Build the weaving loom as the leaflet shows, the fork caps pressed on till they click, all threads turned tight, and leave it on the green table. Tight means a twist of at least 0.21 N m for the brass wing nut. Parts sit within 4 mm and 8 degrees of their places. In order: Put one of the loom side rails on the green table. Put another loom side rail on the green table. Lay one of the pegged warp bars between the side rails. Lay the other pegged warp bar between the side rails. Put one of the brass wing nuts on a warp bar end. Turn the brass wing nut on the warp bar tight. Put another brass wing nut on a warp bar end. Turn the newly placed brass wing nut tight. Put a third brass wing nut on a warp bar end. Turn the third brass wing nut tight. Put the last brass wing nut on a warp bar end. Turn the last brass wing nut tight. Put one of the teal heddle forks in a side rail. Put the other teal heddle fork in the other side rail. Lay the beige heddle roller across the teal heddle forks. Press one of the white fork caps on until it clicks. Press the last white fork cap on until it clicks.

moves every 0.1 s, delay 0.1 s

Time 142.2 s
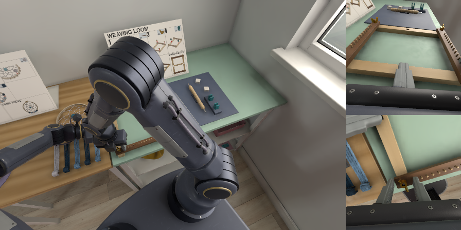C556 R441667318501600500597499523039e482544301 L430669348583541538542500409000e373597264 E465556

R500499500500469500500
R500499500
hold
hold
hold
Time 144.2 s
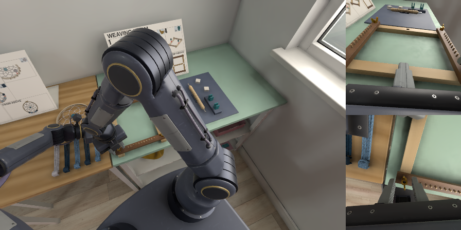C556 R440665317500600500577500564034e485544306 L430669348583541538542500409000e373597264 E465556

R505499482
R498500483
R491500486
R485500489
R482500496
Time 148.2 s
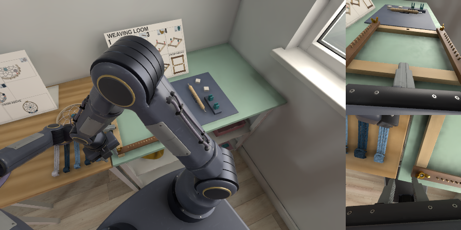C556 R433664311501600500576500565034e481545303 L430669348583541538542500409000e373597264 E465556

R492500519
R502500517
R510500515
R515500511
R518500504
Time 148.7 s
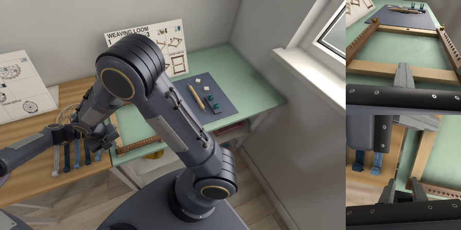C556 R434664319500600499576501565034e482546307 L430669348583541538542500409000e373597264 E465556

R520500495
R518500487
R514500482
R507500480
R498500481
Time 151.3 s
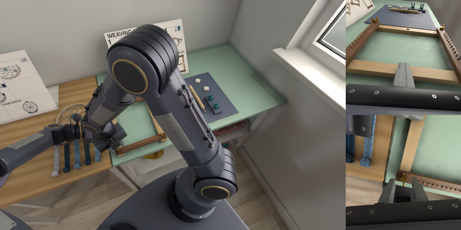C556 R441662318500600500576500565034e488542306 L430669348583541538542500409000e373597264 E465556

R500510500
R501511500
R501508500
hold
hold
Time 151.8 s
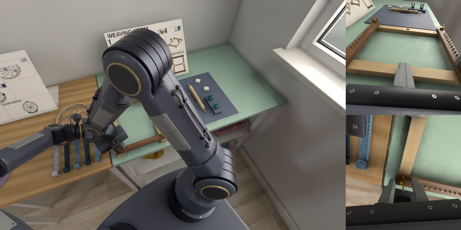C556 R441667318500600500576500565034e485544307 L430669348583541538542500409000e373597264 E465556

R500500500500500500466
hold
hold
hold
hold
hold
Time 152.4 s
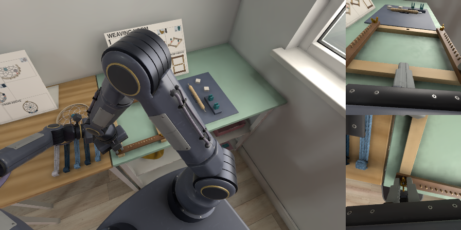C556 R441667318500600499576500565013e485545307 L430669348583541538542500409000e373597264 E465556

R501500500501504500500
R501500500501522500500
R501500500500542500500
R500500500500552500500
R500500500500552500500
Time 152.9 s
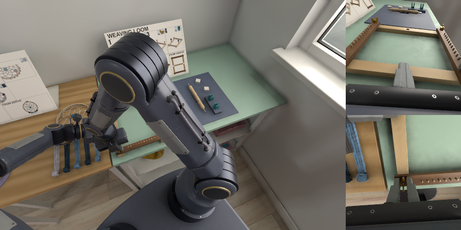C556 R441667318500600500596500529013e483544304 L430669348583541538542500409000e373597264 E465556

R500500500500554500500
R500500500500554500500
R500500500500552500500
R500500500500551500500
R500500499500544500500
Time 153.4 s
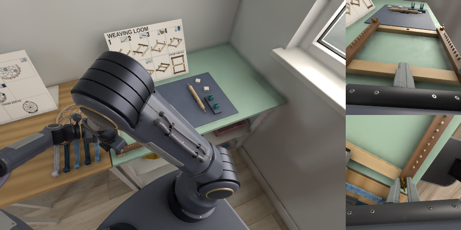C556 R441667318500600500577500436013e478545292 L430669348583541538542500409000e373597264 E465556

R500500500500537500500
R500500500500534500500
R500500500500531500500
R500500500501520500500
hold
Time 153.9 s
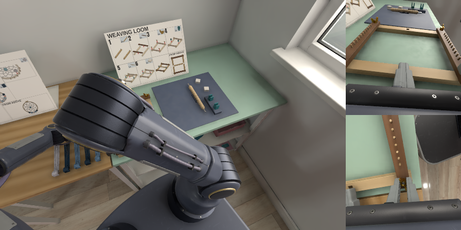C556 R441667318500600499524500403012e474547284 L430669348583541538542500409000e373597264 E465556

hold
R500500500500501500527
hold
hold
hold
hold
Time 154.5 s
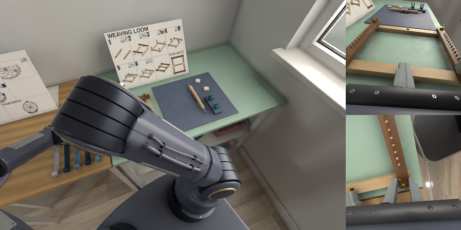C556 R441667318500600500522500402029e474547283 L430669348583541538542500409000e373597264 E465556

hold
R500499500 L495515495
R501493500 L496510496
R501484500 L498504496
R505470501501498500500 L499493497
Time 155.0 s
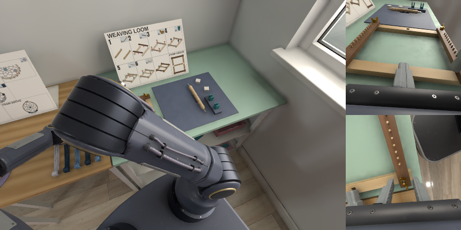C556 R441664318500600500521500402039e476545281 L430669348582543538542500409000e374595264 E465556

R511462505501495500495 L498481497
R524470512502490500500 L492466493500499502500
R537485521504485501500 L483460486500498500500
R543496524505482501500 L473460480500498499500
R543499525505482500500 L469464477501498499500
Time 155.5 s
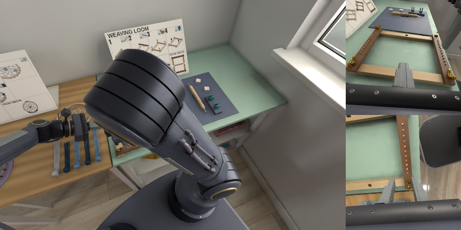C556 R453652325498600504538505408034e489537282 L424654343580545539544500410000e374584258 E465556

R541500524505482500500 L468467475501497498500
R542500524505482500500 L466466475501497498500
R543500524505482499500 L467466476501497498500e500484469
R542500524505482499500 L472470479e501488474
R543500525506482499500 L478478483500499499500
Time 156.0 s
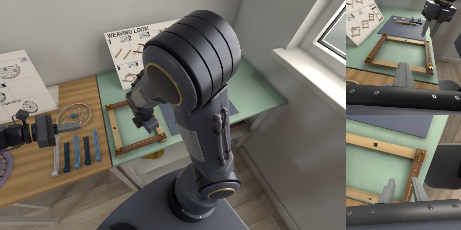C556 R477652339495599512569512429034e509531294 L405635330579542544549500413000e374570238 E465556

R543500525506482498500 L487485489500499499500
R542500524506482498500 L494493495
R542500524505483498500
R542500524505483497500
R542500524506482497500
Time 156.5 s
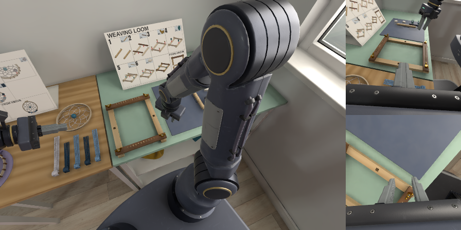C556 R499652353493598520589516457034e527530301 L401631327579541545550500413000e374568234 E465556

R542499524506482497500
R542499524506483497500
R542499524507483496500
R541500524507483496500
R542500524506483496500
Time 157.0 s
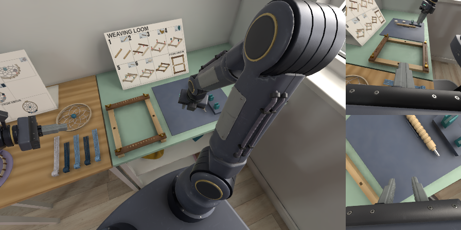C556 R521651366490595528599514490034e542532305 L401631327579541545550500413000e374568235 E465556

R543499524506483496500
R542499524507483495500
R543500524507483495500
R542500523506483495500
R538500520506485495500
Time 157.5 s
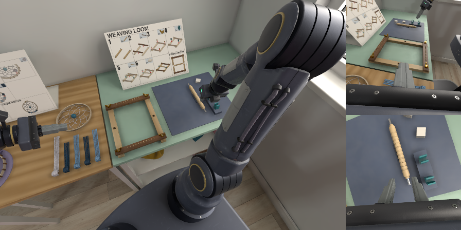C556 R541651378487593535598506519034e547535308 L401631327579541545550500413000e374568235 E465556

R528499514505489496500
R518499509503493497500
R508500504502496498500
hold
R501499499
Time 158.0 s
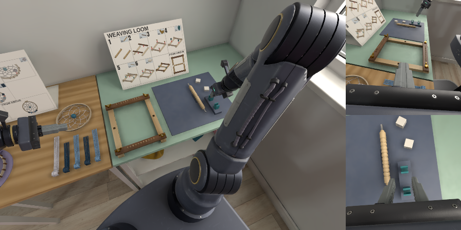C556 R552651384487591539594500534034e550537312 L401631327579541545550500413000e374568235 E465556

hold
R501500500
R500505503500499500500
R500510508500498501500
R500516510500498501500
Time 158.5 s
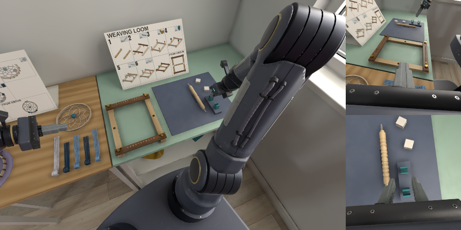C556 R552653386486591539594500535034e551539315 L401631327579541545550500413000e374568235 E465556

R498521511
R496524511
R496524510
R498519507
R498514505
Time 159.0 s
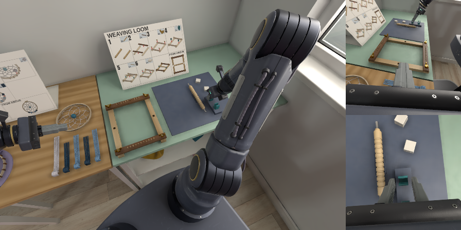C556 R550665391485591538593500536034e553546326 L401631327579541545550500413000e374568234 E465556

R499507503
hold
hold
R500499499500500500466
hold
hold
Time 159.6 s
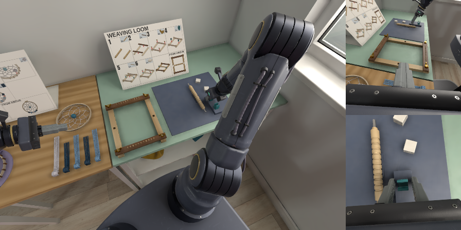C556 R550667392485591538593500536030e553547328 L401631327579541545550500413000e374568234 E465556

hold
hold
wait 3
R500492499
R500482499
R499468498
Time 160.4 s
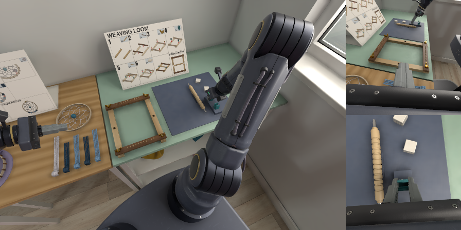C556 R550666392485591538593500536020e553547328 L401631327579541545550500413000e374568234 E465556

R496459497
R482462492
R466474487
R455487483
R450496481
